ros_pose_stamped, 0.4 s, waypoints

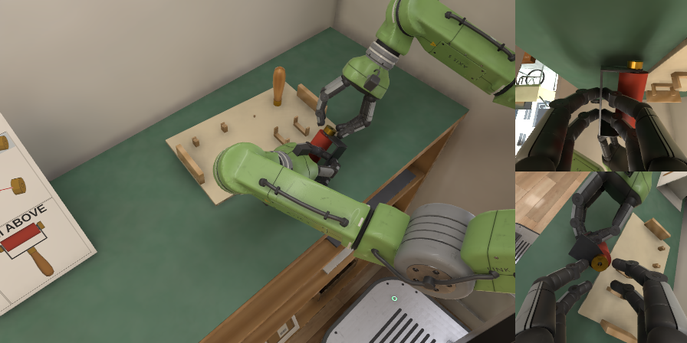R 442 35 105, 9 58 -81, 83 40 38, 33, tips 18 -25 147, 18 24 146, -18 22 146, -18 -22 146. L 394 102 63, -9 -81 -57, 99 -12 1, 0, tips 18 5 146, 18 -7 145, -18 -7 146, -18 5 146. Base. Camera 118 552 712, 44 -41 -80, -67 -74 1
right_pose: {position: {x: 0.4416, y: 0.0348, z: 0.1052}, orientation: {x: -0.462, y: -0.831, z: -0.290, w: 0.107}}
right_gripper: {position: 0.0327}
right_thumb: {thumb_x: 0.0184, thumb_y: -0.0249, thumb_z: 0.1466}
right_index: {index_x: 0.0184, index_y: 0.0237, index_z: 0.1464}
right_middle: {middle_x: -0.0184, middle_y: 0.0217, middle_z: 0.1458}
right_ring: {ring_x: -0.0184, ring_y: -0.0218, ring_z: 0.1458}
left_pose: {position: {x: 0.3941, y: 0.1022, z: 0.0627}, orientation: {x: 0.665, y: 0.587, z: -0.342, w: 0.310}}
left_gripper: {position: 0.0000}
left_thumb: {thumb_x: 0.0184, thumb_y: 0.0054, thumb_z: 0.1459}
left_index: {index_x: 0.0184, index_y: -0.0070, index_z: 0.1453}
left_middle: {middle_x: -0.0184, middle_y: -0.0072, middle_z: 0.1463}
left_ring: {ring_x: -0.0184, ring_y: 0.0051, ring_z: 0.1460}
base: {forward: 0.0000, left: 0.0000, turn_left: 0.000}

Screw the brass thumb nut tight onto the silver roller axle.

right_pose: {position: {x: 0.4436, y: 0.0353, z: 0.1076}, orientation: {x: -0.393, y: -0.866, z: -0.298, w: 0.083}}
right_gripper: {position: 0.0325}
right_thumb: {thumb_x: 0.0186, thumb_y: -0.0244, thumb_z: 0.1465}
right_index: {index_x: 0.0184, index_y: 0.0246, index_z: 0.1464}
right_middle: {middle_x: -0.0184, middle_y: 0.0237, middle_z: 0.1465}
right_ring: {ring_x: -0.0184, ring_y: -0.0241, ring_z: 0.1462}
left_pose: {position: {x: 0.3942, y: 0.1024, z: 0.0623}, orientation: {x: 0.663, y: 0.588, z: -0.344, w: 0.310}}
left_thumb: {thumb_x: 0.0189, thumb_y: -0.0165, thumb_z: 0.1329}
left_index: {index_x: 0.0184, index_y: 0.0251, index_z: 0.1243}
left_middle: {middle_x: -0.0174, middle_y: 0.0291, middle_z: 0.1202}
left_ring: {ring_x: -0.0184, ring_y: -0.0284, ring_z: 0.1232}
base: {forward: 0.0000, left: 0.0001, turn_left: 0.000}
